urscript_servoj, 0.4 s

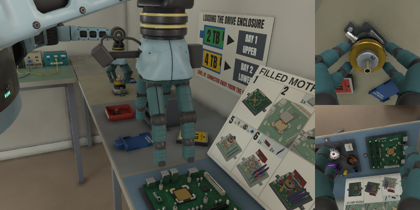R joints 149 69 -128 99 -68 105 117, 420 -375 1073, 0 0 -100, 0 100 0, 112, tips 19 -66 131, 19 66 131, -19 66 131, -19 -66 131. L joints 97 79 -99 80 -89 88 142, 454 523 885, 0 0 -100, -77 63 0, 53, tips 19 35 131, 19 -34 131, -19 -34 131, -19 34 131. Torso joints 622. Base. Camera 329 -697 1248, 24 90 -38, 97 -25 2
servoj([2.6037, 1.1982, -2.2311, 1.7356, -1.1883, 1.8360, 2.0399]) # right
rq_move(0) # right
set_thumb([0.019, -0.066, 0.131]) # right
set_index([0.019, 0.066, 0.131]) # right
set_middle([-0.019, 0.066, 0.131]) # right
set_ring([-0.019, -0.066, 0.131]) # right
servoj([1.6871, 1.3828, -1.7202, 1.4040, -1.5466, 1.5416, 2.4728]) # left
rq_move(135) # left
set_thumb([0.019, 0.035, 0.131]) # left
set_index([0.019, -0.034, 0.131]) # left
set_middle([-0.019, -0.034, 0.131]) # left
set_ring([-0.019, 0.034, 0.131]) # left
set_torso([0.622])
set_base([0.000, 0.000, 0.0000])

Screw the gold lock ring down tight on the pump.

servoj([1.6760, 1.3844, -1.7053, 1.4084, -1.5505, 1.5452, 2.0936]) # left
rq_move(160) # left
set_thumb([0.019, 0.030, 0.131]) # left
set_index([0.019, -0.028, 0.131]) # left
set_middle([-0.019, -0.031, 0.131]) # left
set_ring([-0.019, 0.031, 0.131]) # left
